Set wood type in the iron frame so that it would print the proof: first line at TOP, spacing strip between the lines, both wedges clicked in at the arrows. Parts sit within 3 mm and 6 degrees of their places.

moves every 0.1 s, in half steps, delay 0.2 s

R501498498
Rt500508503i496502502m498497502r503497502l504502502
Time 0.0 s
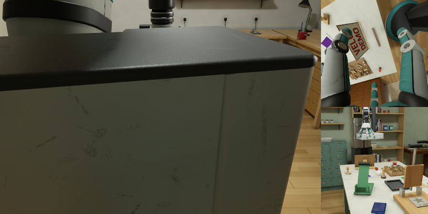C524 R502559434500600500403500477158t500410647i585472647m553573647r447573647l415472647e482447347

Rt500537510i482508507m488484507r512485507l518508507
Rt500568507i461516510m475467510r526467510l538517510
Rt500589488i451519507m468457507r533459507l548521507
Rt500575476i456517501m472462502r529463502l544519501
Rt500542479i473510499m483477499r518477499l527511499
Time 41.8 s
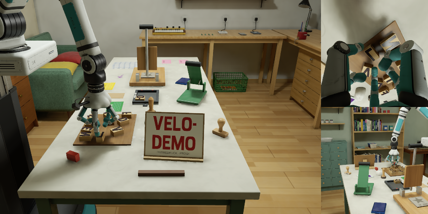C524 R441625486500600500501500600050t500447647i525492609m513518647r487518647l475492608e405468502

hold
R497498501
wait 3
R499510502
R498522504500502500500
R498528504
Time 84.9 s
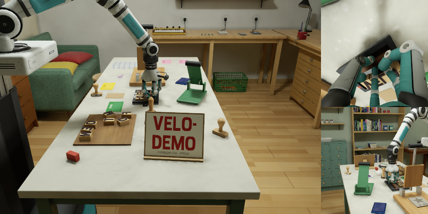C524 R488633589501600500400501499016t500488648i525492609m510515647r491515647l475492608e422497560

Rt500492500m504505500r496505500
Rt500491499
Rt500491499m504505500r496505500
Rm503505500r497505500
Rt500497502m501502500r499502500
Rt500499503
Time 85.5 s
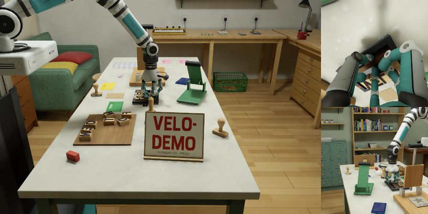C524 R488633589500600500400500499028t500481646i525492609m514520646r487520646l475492608e422497560

Rt500503503m499499501r500499501
Rt500504502
Rt500503502
Rt500501500r501499500
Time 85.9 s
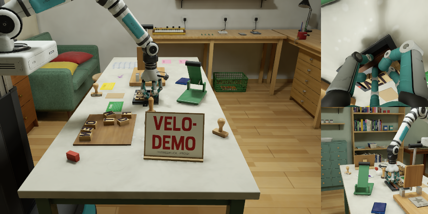C524 R488633589501600501400501499028t500483648i525492609m514521647r486521647l475492608e422497560

Rt500498499r501500500
hold
R498496499t500498499
R498488499500502496500
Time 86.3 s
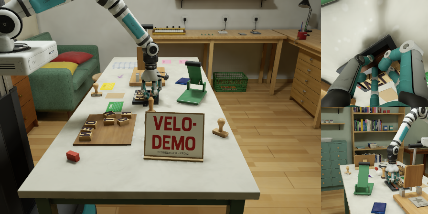C524 R488633589500600501400501499026t500484648i525492609m514520647r487520647l475492608e422497560

R500480500498502488500r499500500
R511476509499502482500
R524480521500500478500t500501500m501500499
R533490525500500478500t500501499
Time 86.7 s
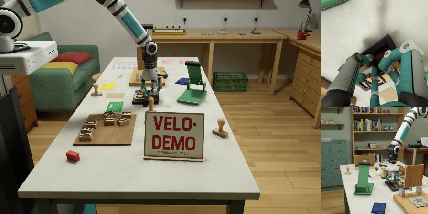C524 R488631590506600500400506500027t500483647i525492609m514520647r487520647l475492608e420493560

R534500523501500483500
R521508513500500489500
R504512502r499500500
R484508498
